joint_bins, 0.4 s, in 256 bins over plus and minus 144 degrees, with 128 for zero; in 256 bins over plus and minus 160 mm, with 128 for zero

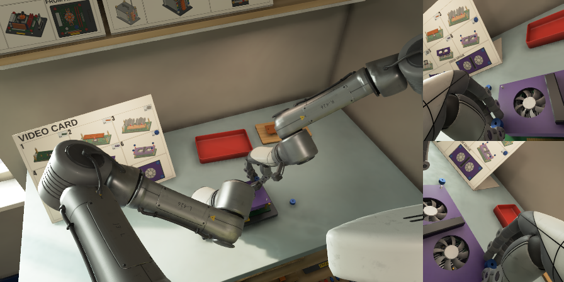R joints 104 45 -119 104 -125 29 -102, 602 -87 904, -1 -1 -100, 87 49 -1, 10, tips 16 37 133, 25 63 135, 7 65 135, -11 47 60. L joints 92 41 -112 133 47 -88 150, 525 95 905, 0 -1 -100, -87 -49 1, 10, tips 16 -38 133, 26 -64 135, 7 -63 135, -11 -46 60. Torso joints 731. Base. Camera 33 223 1734, 67 -19 -72, -31 -95 -3

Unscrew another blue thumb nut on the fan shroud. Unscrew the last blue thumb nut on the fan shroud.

127 129 129 129 127 129 128 38 127 125 128 128 132 128 128 131 128 128 128 128 128 128 128 128 128 128 128 36 127 132 128 128 124 128 128 125 128 128 128 128 128 128 128 128
